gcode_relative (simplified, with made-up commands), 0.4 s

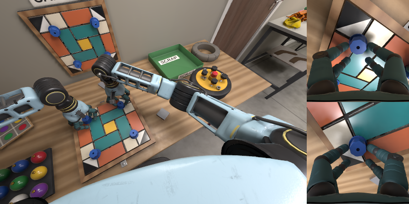R 470 74 45, 0 0 -100, 13 99 0, 35, tips 19 -25 131, 19 26 131, -19 25 131, -19 -25 131. L 395 232 45, 0 0 -100, 69 -72 0, 35, tips 19 26 131, 19 -25 131, -19 -24 131, -19 24 131. Base. Head -14 57. Camera 121 -15 529, 52 -13 -84, -25 -97 0

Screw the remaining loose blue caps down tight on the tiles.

T1 G91 G1 X-5.1 Y13.6 Z0.0 A0.0 B0.1 C46.2 S35.1
T2 G91 G1 X13.9 Y-4.6 Z0.7 A0.0 B0.1 C48.0 S34.7
